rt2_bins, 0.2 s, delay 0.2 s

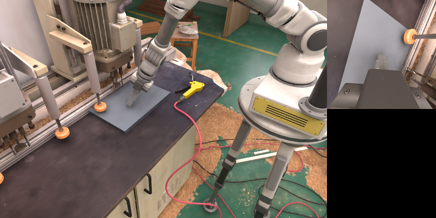R 529 270 34, 35 28 -89, 87 25 42, 0. Camera -55 821 689, 45 -60 -66, -80 -60 0

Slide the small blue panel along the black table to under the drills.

0 128 128 137 128 128 128 255
